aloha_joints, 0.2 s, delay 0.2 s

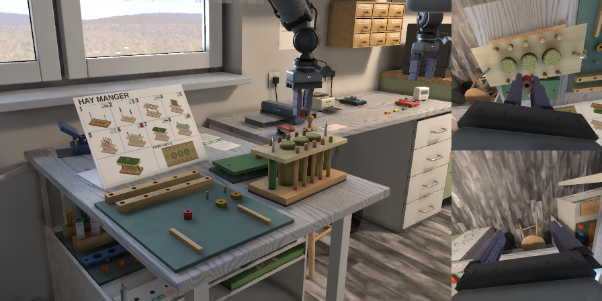R joints 63 73 -85 142 -83 -21 157, 254 -299 1042, 0 0 -100, 0 100 0, 94. L joints 76 72 -111 133 -65 -28 131, 267 308 983, 4 0 -100, 26 96 0, 21. Torso joints 580. Base. Camera -606 1207 1253, 78 -55 -30, -58 -81 0
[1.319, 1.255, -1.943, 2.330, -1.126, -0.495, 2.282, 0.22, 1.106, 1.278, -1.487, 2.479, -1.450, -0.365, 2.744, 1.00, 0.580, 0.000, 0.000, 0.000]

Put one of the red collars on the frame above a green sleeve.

[1.342, 0.939, -1.940, 2.370, -1.233, -0.525, 2.408, 0.14, 1.106, 1.277, -1.487, 2.481, -1.449, -0.366, 2.746, 1.00, 0.580, 0.000, 0.000, 0.000]
